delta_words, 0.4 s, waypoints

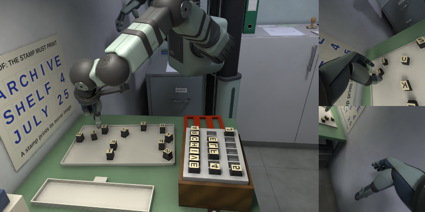R -137 175 1070, 0 100 0, -93 0 -36, 81, tips 13 -10 103, 18 89 104, 3 90 105, -11 90 102. L -199 350 582, 0 100 0, 42 0 -91, 20, tips 13 -17 105, 13 -62 105, 5 -36 62, -9 -33 55. Base. Camera 425, -2 47 88, 100 5 0

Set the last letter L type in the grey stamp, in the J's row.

R right 1 L left 22 down 27 away 16 cw 3 tipleft 1 open 1t500500500i500500500m500500500r500500500 B500500500
